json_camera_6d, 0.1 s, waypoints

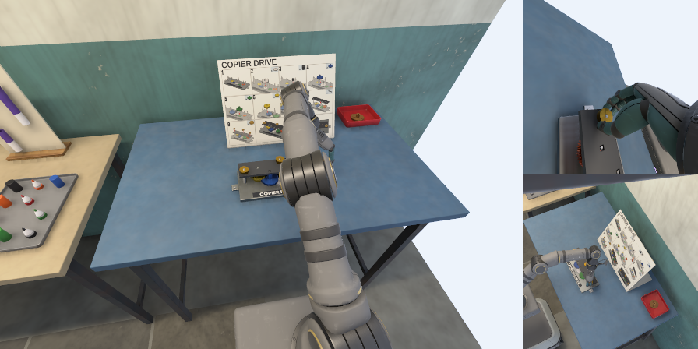R 181 -44 729, 0 68 73, 81 43 -40, 19, tips 13 23 104, 20 55 105, 5 55 105. Base. Head -9 47. Camera 573, 0 -69 -73
{"arm": {"position": [0.181, -0.044, 0.729], "rotation": [0.593, -0.588, 0.550, 0.805, 0.434, -0.404], "gripper": 0.019, "thumb": [0.013, 0.023, 0.104], "index": [0.020, 0.055, 0.105], "middle": [0.005, 0.055, 0.105]}, "base": [0.000, 0.000, 0.000], "head": [-0.161, 0.814]}

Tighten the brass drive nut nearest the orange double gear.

{"arm": {"position": [0.182, -0.044, 0.728], "rotation": [0.578, -0.593, 0.561, 0.816, 0.422, -0.395], "gripper": 0.005, "thumb": [0.016, 0.041, 0.098], "index": [0.018, 0.045, 0.102], "middle": [0.004, 0.048, 0.102]}, "base": [0.000, 0.000, 0.000], "head": [-0.164, 0.812]}
